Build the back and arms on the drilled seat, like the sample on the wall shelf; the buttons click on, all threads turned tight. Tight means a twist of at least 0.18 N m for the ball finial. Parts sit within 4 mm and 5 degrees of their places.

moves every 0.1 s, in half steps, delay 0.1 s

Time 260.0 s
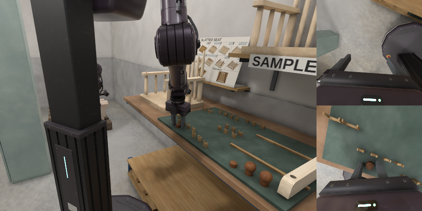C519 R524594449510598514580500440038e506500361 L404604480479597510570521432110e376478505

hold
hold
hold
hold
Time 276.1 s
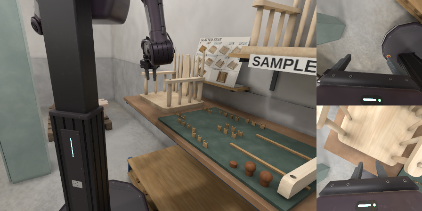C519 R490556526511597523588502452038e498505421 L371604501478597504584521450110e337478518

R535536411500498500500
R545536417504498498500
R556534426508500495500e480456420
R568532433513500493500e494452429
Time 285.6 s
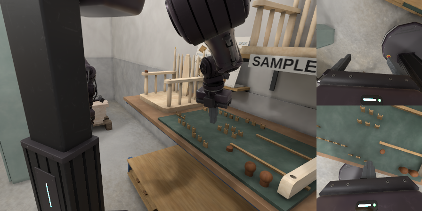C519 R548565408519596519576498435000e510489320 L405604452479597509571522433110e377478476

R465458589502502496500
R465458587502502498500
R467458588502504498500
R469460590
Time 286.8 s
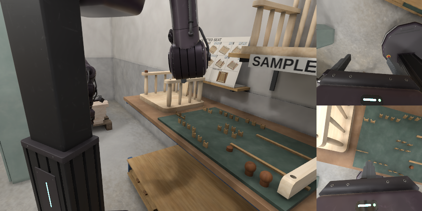C519 R528541470522596519573497432000e515509376 L405604452479597509571521433110e377478476

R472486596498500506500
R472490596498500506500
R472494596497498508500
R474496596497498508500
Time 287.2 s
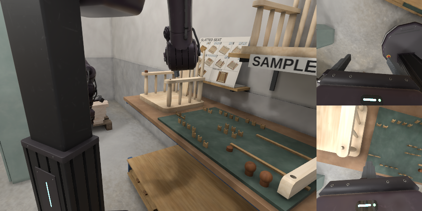C519 R522539492518597516573498432000e514504399 L405604452479597509571521433110e377478476

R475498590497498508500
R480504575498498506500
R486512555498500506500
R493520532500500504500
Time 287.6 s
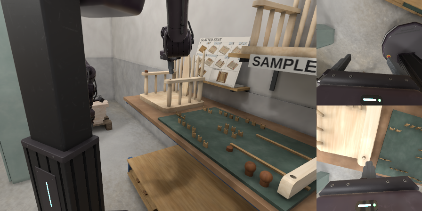C519 R517539511513598513574499433000e512495416 L405604453479597509571521433110e377478476

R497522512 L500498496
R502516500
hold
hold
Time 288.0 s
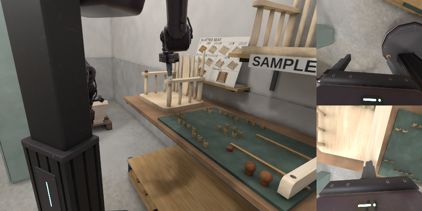C519 R516543514512599513574500433000e513493417 L405604452479597509571521433110e376478476

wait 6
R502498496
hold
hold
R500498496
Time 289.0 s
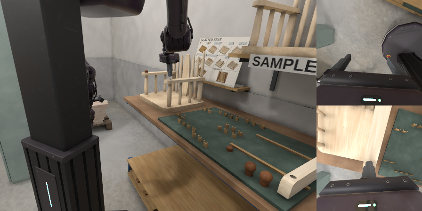C519 R516543514512598513574500433000e513493417 L405604452479597509571521433110e376478476

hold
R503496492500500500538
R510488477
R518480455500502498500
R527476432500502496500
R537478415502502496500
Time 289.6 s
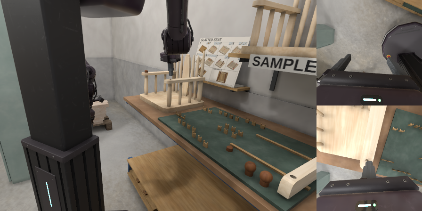C519 R519541508513598513574499432000e513499409 L405604452479597509571521432110e376478476

R544488405502502496500
R546500401502502496500
R548512403502500498500
R550524406502500500500e488522419
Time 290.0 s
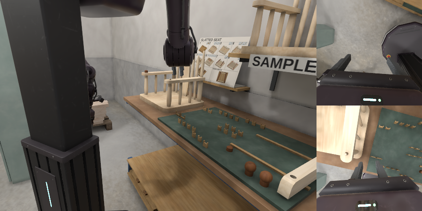C519 R528539487516598515573499432038e512507390 L405604452479597509571521432110e376478476

R549534410504500500500e488516421
R549542412504500500500
R547550415504498500500
R547554419504498500500
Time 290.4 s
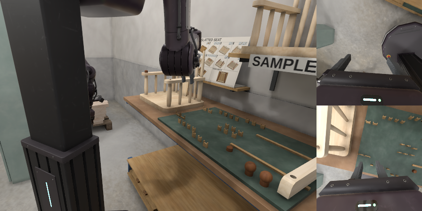C519 R539547468515597518573501432038e509510371 L405604452479597509571521433110e377478476

R545554419504498502500
R543554417504498502500
R541554417504498500500
R541552413502496500500
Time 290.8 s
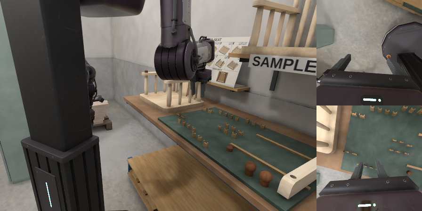C519 R548559450514597521574504433038e506508356 L405604452479597509571521433110e377478476

R541550411500496502500e496488452
R537548411498496502500e500486456
R535546409496496502500
R534544406496496502500
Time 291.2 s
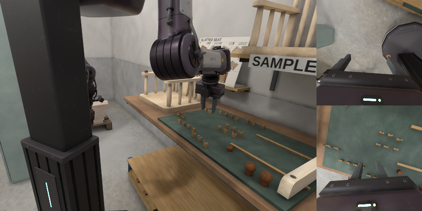C519 R557570431512597521577505436038e505505345 L405604452479597509571522433110e377478476

R534542404496496500500
R532540402494494500500
R529536408492494499500
R527530416492496499500
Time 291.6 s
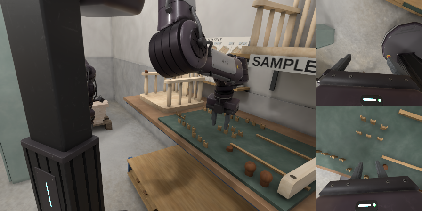C519 R564580410511598518579502439038e506501336 L405604452479597509571521433110e377478476

R519522435494498500500
R509514457496498500500
R506506476498498500500
hold
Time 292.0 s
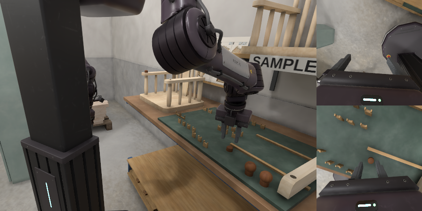C519 R568584398510598514580500441038e507499332 L405604452479597509571522433110e377478476

hold
hold
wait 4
R498500500
R496500502
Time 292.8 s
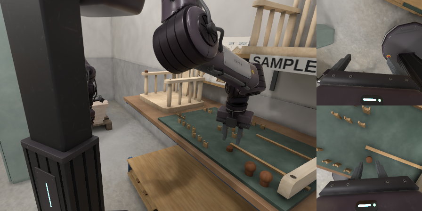C519 R568584397510598514580500441038e507499332 L405604452479597509571522433110e377478476

hold
hold
hold
R502512500
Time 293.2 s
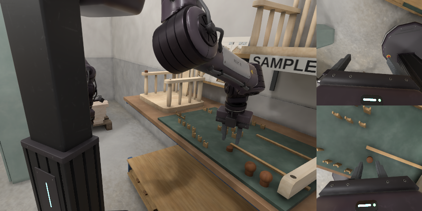C519 R567584398510598514580500441038e507499332 L405604452479597509571522433110e377478476

R504526502
R506532502
R504532502
R504528502
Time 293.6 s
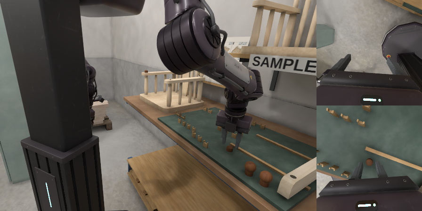C519 R568591399510599514580500441038e509499334 L405604452479597509571522433110e377478476

R502522502
R500512500
hold
hold
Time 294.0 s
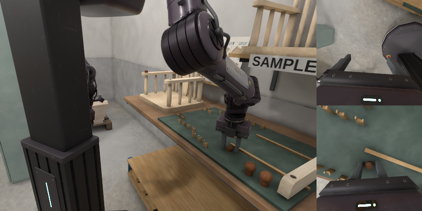C519 R569594399510599514581500441038e511500335 L405604452479597509571522433110e377478476

R498498500500500500462
hold
hold
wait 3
R500496498
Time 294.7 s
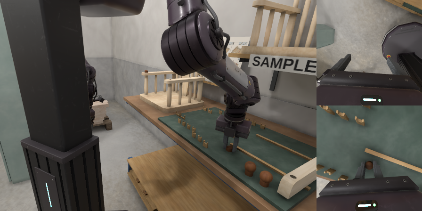C519 R569594399510599514581500441022e511500335 L405604452479597509571522433110e377478476

R500478498
R498458500
R493446507
R491442517
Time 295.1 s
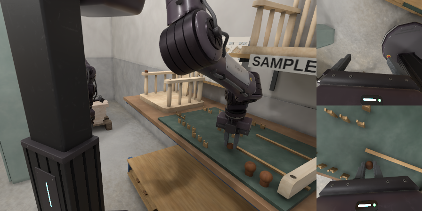C519 R569588400510598514580500441022e508500334 L405604452479597509571522433110e377478476

R483450535500502498500
R476460552
R468464572
R463462585502500498500
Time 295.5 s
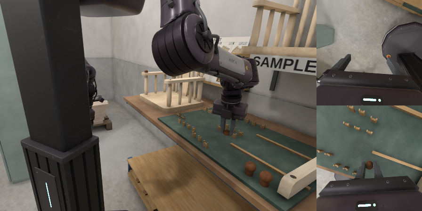C519 R565578409511598514580499440022e506502339 L405604452479597509571522433110e377478476

R459462589502502496500
R457460589502504496500
R459458587502504498500
R461456587504504498500
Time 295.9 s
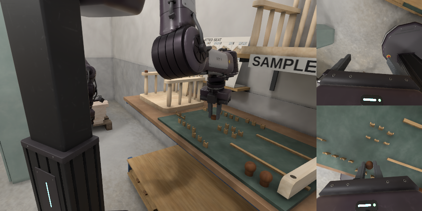C519 R556569429514598515579498438022e506506347 L405604452479597509571521433110e377478476

R461454587504506496500
R459454587504508496500
R459454585506508498500
R459452585506508498500
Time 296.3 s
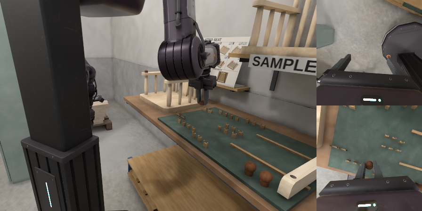C519 R547560449517597517575498434022e511508357 L405604452479597509571521433110e377478476

R459452585506510496500
R461452583506510496500
R461454583504510498500
R457456585504508498500
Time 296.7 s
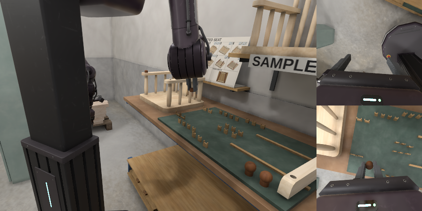C519 R539549468520596519570499429022e516508372 L405604452479597509571521433110e377478476

R457458587502508500500
R457462589502506502500
R455470591500504504500
R453478589498502506500
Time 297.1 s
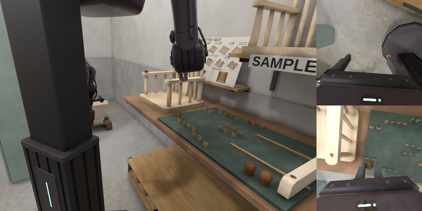C519 R529541488521596519566500425022e517505392 L405604452479597509571521433110e377478476

R453484589493500507500
R455492585491498509500
R460500569493496507500
R472510550496496506500
